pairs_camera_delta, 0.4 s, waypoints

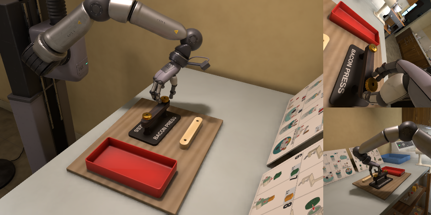R 10 -33 906, -3 84 54, -86 26 -45, 34, tips 13 16 105, 20 63 105, 5 62 105, -8 33 55. Base. Camera 559, 3 -84 -54

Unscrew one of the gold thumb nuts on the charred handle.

position x=+1 y=+0 z=-1 rotation rx=-0.3 ry=-0.5 rz=-0.6 grip=-11 thumb thumb_x=+0 thumb_y=+6 thumb_z=+0 index index_x=+0 index_y=-6 index_z=+0 middle middle_x=+0 middle_y=-5 middle_z=+0 ring ring_x=+0 ring_y=+0 ring_z=-1 | base forward=+0 left=+0 turn_left=+0.0
